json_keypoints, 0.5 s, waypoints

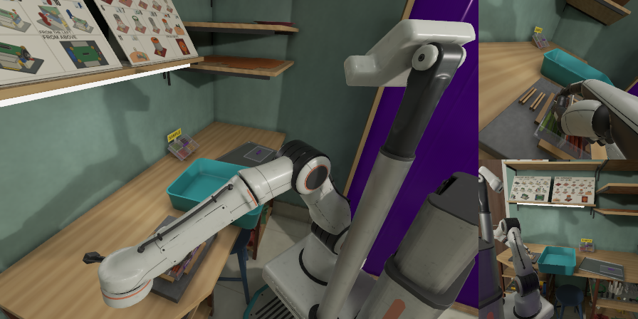R 306 482 29, 25 -6 -97, 58 -79 20, 0, tips 46 111 134, 41 156 172, 8 57 91, -14 53 83, -30 53 78. Base. Camera -177 584 652, 69 -52 -49, -58 -81 4
{"arm": {"points": [276.3, 488.5, 145.1, 300.7, 489.8, 27.2, 312.3, 474.0, 31.1], "thumb": [46.1, 110.5, 134.1], "index": [40.6, 155.6, 172.0], "middle": [7.6, 57.1, 90.9], "ring": [-13.8, 53.4, 83.2], "little": [-30.2, 52.9, 78.4]}, "base": [0.0, 0.0, 0.000]}

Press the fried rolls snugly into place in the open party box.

{"arm": {"points": [299.5, 504.5, 154.5, 296.9, 487.9, 35.2, 309.4, 472.6, 38.8], "thumb": [46.4, 110.5, 133.8], "index": [40.4, 154.6, 172.2], "middle": [7.6, 57.4, 91.1], "ring": [-14.0, 53.4, 83.2], "little": [-30.8, 52.9, 77.6]}, "base": [-0.1, -0.4, 0.000]}
